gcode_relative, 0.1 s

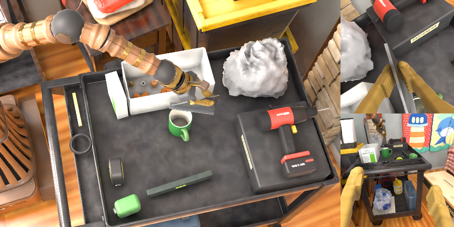R 337 -95 984, 19 98 -6, 92 -20 -32, 100. L 381 833 986, 31 64 -70, 90 -44 0, 3. Camera 959 453 2438, -36 16 -92, 32 95 4

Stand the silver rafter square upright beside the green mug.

T2 G91 G1 X1.9 Y7.8 Z-3.0 A0.0 B0.0 C-3.0 S0.0
